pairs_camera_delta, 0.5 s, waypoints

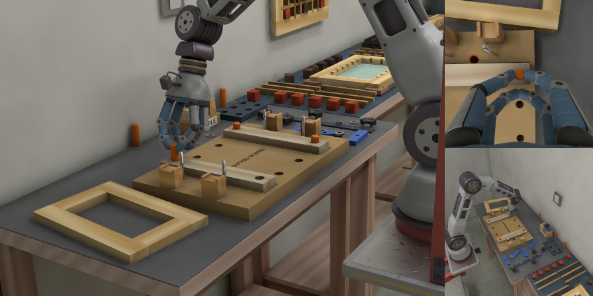R -88 -7 1462, -16 99 5, -83 -16 54, 10, tips 19 -12 146, 18 15 146, -18 4 142, -18 -6 143. Base. Camera 531, -5 -94 -34

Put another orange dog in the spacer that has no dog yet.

position x=+1 y=+25 z=+9 grip=-10 thumb thumb_x=+0 thumb_y=+28 thumb_z=-17 index index_x=+0 index_y=-42 index_z=-28 middle middle_x=+0 middle_y=-31 middle_z=-22 ring ring_x=+0 ring_y=+31 ring_z=-21 | base forward=+0 left=+0 turn_left=+0.0
